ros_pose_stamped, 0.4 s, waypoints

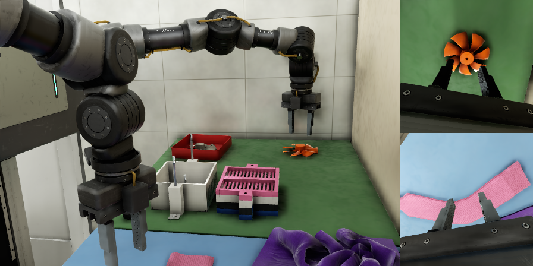R 454 -142 92, 0 0 -100, 24 97 0, 46. L 546 668 74, 0 -1 -100, 99 -17 0, 48. Base. Camera 801 -577 419, -42 87 -27, 90 43 -5
right_pose: {position: {x: 0.4538, y: -0.1421, z: 0.0916}, orientation: {x: -0.119, y: -0.993, z: 0.000, w: 0.001}}
right_gripper: {position: 0.0458}
left_pose: {position: {x: 0.5462, y: 0.6684, z: 0.0736}, orientation: {x: 0.765, y: 0.643, z: -0.002, w: 0.003}}
left_gripper: {position: 0.0477}
base: {forward: 0.0000, left: 0.0000, turn_left: 0.000}

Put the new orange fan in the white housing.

right_pose: {position: {x: 0.4536, y: -0.1423, z: 0.0917}, orientation: {x: -0.119, y: -0.993, z: 0.000, w: 0.000}}
left_pose: {position: {x: 0.5468, y: 0.6685, z: 0.0266}, orientation: {x: 0.765, y: 0.644, z: 0.000, w: 0.001}}
base: {forward: 0.0000, left: 0.0000, turn_left: -0.001}
